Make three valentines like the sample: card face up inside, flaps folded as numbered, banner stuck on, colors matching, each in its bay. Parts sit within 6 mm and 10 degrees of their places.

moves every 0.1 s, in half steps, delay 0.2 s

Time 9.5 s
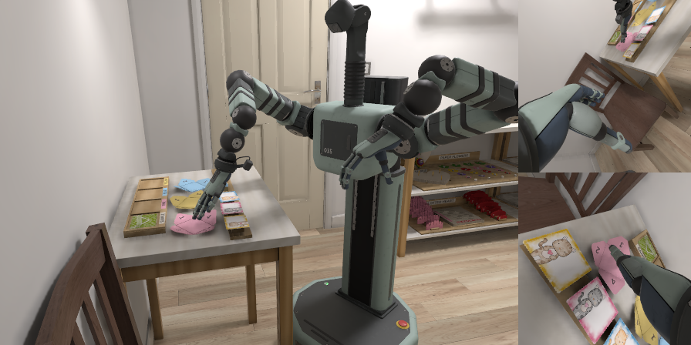C518 R473611500530595513412532464024t547587563i522618585m503629585r485622582e485525562 L557568439500600500600500504080t513510603i518411604m503411605r489410602e643531460

R504508483
R503500479m501499501
R501500477500500500500m502498502
R500500475
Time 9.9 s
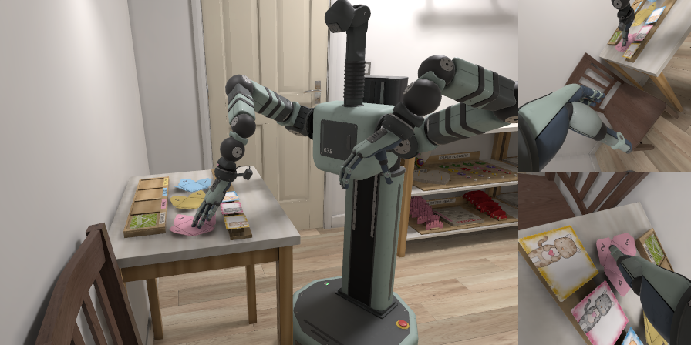C518 R473616497529595513412532464024t547587563i522618585m502630584r485622582e484528560 L557568439500600500600500504080t513510603i518411604m503411605r489410602e643531460

R501500477m502498502
R501500487m502499502
R501498498m502499502
R500486502m502498502
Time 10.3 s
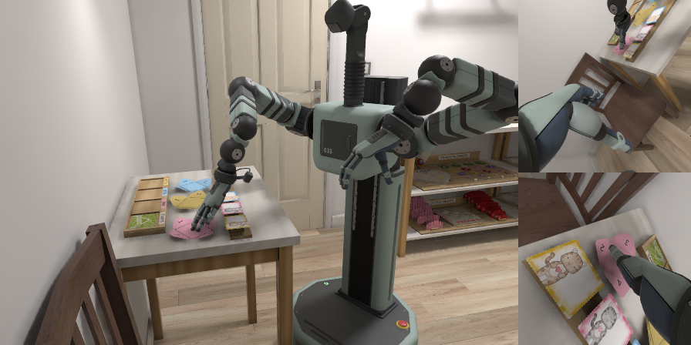C518 R473616492529595513412531465024t547587563i522618585m503629585r485622582e487530555 L557568439500600500600500504080t513510603i518411604m503411605r489410602e643531460

R499470504m502498502
R499454504m501499500
R501446504m499501499
R502462501
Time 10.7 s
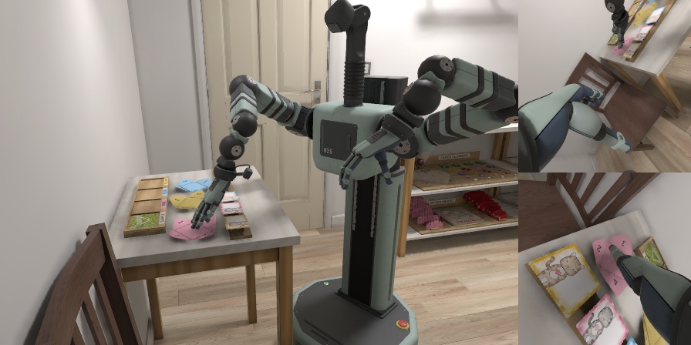C518 R473612492529595513412532465023t547587563i522618585m505627587r485622582e488529555 L557568439500600500600500504080t513510603i518411604m503411605r489410602e643531460

Rm499501499
R500498502
hold
hold
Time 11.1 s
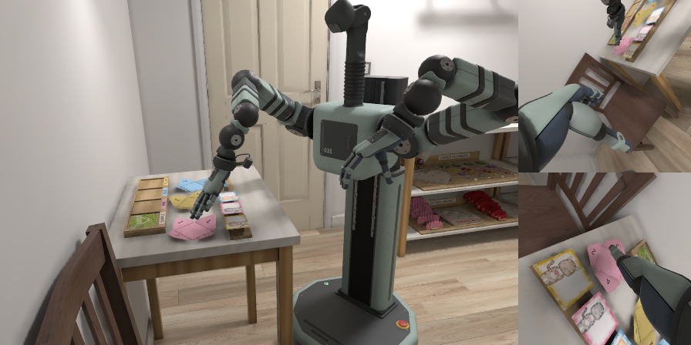C518 R473606492529595513412532464023t547587563i522618585m504628586r485622582e489525556 L557568439500600500600500504080t513510603i518411604m503411605r489410602e643531460

Rt509494503i500499501m500498502r500499501
Rt519473517i499489510m500490509r501483512
Rt513448532i498483514m501478515r503440516
Rt485427539i498477515m501468516r506417488
Rt451424528m501471511r505432464
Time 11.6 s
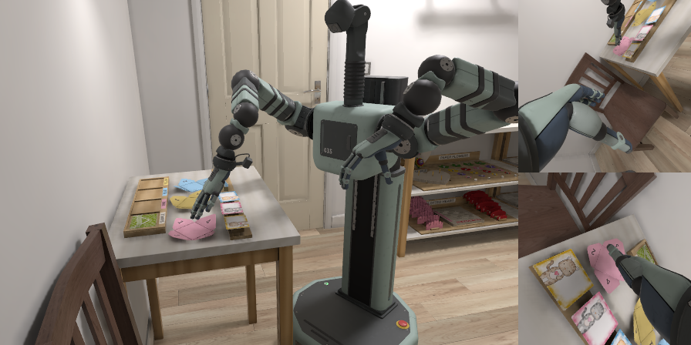C518 R473606492529595513412532464026t554582566i522615588m504626588r485618585e489525556 L557568439500600500600500504080t513510603i518411604m503411605r489410602e643531460

Rt452446512r504466457
Rt471472501i500494503m500492502
Rt491487497
Rt495495498
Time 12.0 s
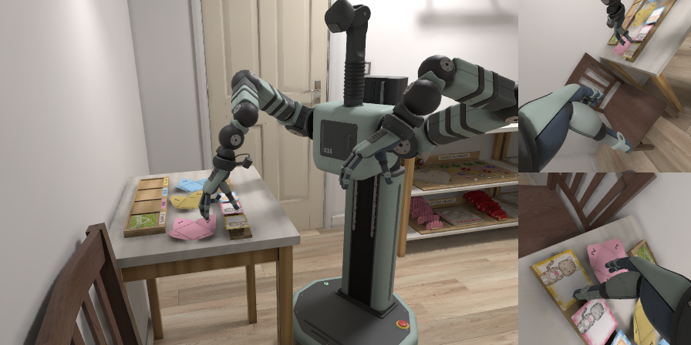C518 R473606492529595513412532464079t526502606i520593603m505593605r491535564e489525556 L557568439500600500600500504080t513510603i518411604m503411605r489410602e643531460

Rr500500499
R504496501499502502500t496504501i500494501m500497500
R511488493496506509500t498507501i500493501m500495500e506500492
R521482485493510516500i500494501
